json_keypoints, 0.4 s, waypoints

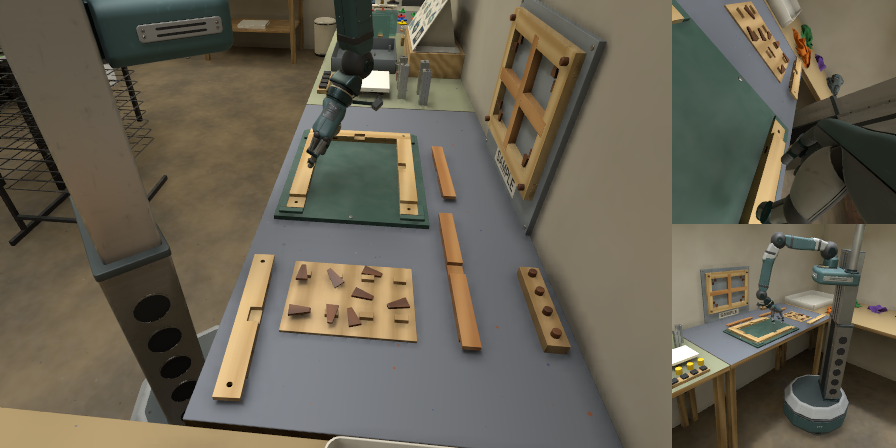R 366 53 878, -18 28 -94, -84 -54 0, 35, tips 15 12 124, 15 81 125, 6 43 74. Base. Camera -105 -708 1366, 45 65 -62, 82 -57 1
{"arm": {"points": [387.8, 19.5, 991.0, 389.6, 68.1, 877.8, 343.3, 38.1, 877.7], "thumb": [14.6, 12.2, 124.0], "index": [15.0, 81.5, 125.4], "middle": [6.5, 43.5, 73.8]}, "base": [0.0, 0.0, 0.000]}

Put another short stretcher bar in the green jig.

{"arm": {"points": [387.6, 19.6, 991.1, 389.4, 68.0, 877.9, 343.0, 38.0, 877.8], "thumb": [14.6, 11.6, 124.0], "index": [15.0, 81.3, 125.4], "middle": [6.5, 43.6, 73.7]}, "base": [-29.7, 3.0, -0.213]}
